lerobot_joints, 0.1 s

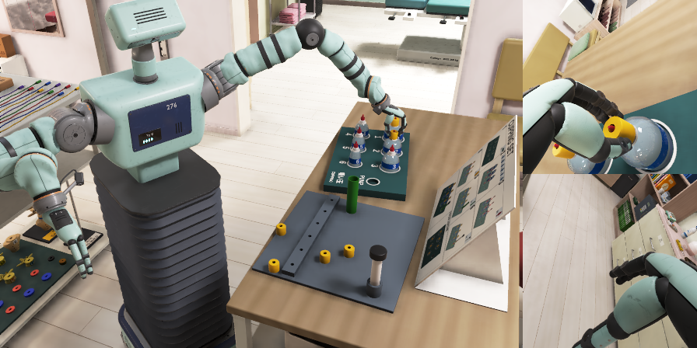R joints 14 86 10 127 100 -91 68, 428 -365 232, 0 0 -100, 100 0 0, 81, tips 13 -10 103, 18 89 104, 3 90 105. L joints -52 136 -25 78 46 6 136, 312 755 102, 2 0 -100, -43 -90 -1, 20, tips 13 -21 104, 21 -53 106, 5 -55 105. Torso joints 240. Base. Camera 1306 -507 925, -69 48 -53, 59 81 -3
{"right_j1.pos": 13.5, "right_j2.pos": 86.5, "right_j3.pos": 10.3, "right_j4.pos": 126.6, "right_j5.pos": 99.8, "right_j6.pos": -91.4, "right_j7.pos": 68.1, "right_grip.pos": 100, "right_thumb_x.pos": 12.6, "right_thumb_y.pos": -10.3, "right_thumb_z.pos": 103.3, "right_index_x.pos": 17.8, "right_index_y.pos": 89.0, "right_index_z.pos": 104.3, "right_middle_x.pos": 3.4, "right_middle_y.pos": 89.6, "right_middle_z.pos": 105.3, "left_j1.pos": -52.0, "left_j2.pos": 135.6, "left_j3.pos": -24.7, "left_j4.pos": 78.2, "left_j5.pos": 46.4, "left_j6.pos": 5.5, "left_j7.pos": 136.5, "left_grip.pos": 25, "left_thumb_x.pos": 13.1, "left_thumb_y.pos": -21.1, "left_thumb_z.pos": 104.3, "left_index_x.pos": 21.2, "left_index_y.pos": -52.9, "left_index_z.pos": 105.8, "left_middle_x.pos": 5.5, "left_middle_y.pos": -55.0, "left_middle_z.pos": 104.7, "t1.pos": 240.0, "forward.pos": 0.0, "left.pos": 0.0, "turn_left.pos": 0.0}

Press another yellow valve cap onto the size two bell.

{"right_j1.pos": 13.6, "right_j2.pos": 86.5, "right_j3.pos": 10.3, "right_j4.pos": 126.6, "right_j5.pos": 99.8, "right_j6.pos": -91.4, "right_j7.pos": 68.1, "right_grip.pos": 100, "right_thumb_x.pos": 12.6, "right_thumb_y.pos": -10.3, "right_thumb_z.pos": 103.3, "right_index_x.pos": 17.8, "right_index_y.pos": 89.0, "right_index_z.pos": 104.3, "right_middle_x.pos": 3.4, "right_middle_y.pos": 89.6, "right_middle_z.pos": 105.3, "left_j1.pos": -51.9, "left_j2.pos": 135.5, "left_j3.pos": -24.6, "left_j4.pos": 78.3, "left_j5.pos": 46.5, "left_j6.pos": 5.5, "left_j7.pos": 136.5, "left_grip.pos": 6, "left_thumb_x.pos": 15.2, "left_thumb_y.pos": -35.3, "left_thumb_z.pos": 100.3, "left_index_x.pos": 19.3, "left_index_y.pos": -44.3, "left_index_z.pos": 103.0, "left_middle_x.pos": 5.2, "left_middle_y.pos": -49.4, "left_middle_z.pos": 102.8, "t1.pos": 240.0, "forward.pos": 0.0, "left.pos": 0.0, "turn_left.pos": 0.0}
